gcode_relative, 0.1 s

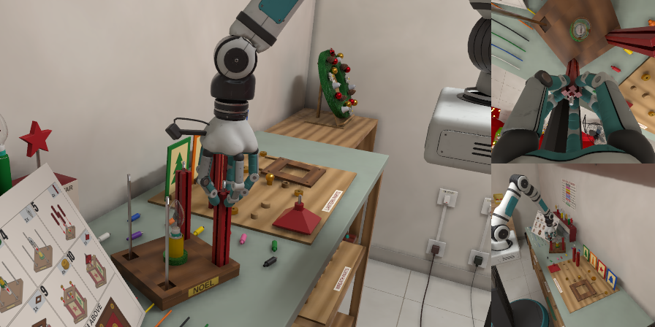R 490 265 172, 1 3 -100, -38 -92 -3, 24, tips 0 -22 147, 19 -7 147, 10 16 146, -10 16 146, -19 -7 146. Base. Camera 145 988 526, 37 -87 -34, -91 -41 6

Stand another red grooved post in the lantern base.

G91 G1 X0.0 Y-0.3 Z6.4 A0.0 B0.0 C0.0 S43.7
M100 (thumb) 0.0 -4.5 -0.3
M100 (index) 4.4 -1.2 0.2
M100 (middle) 3.6 3.8 0.6
M100 (ring) -3.4 3.3 0.6
M100 (little) -4.3 -1.6 0.2
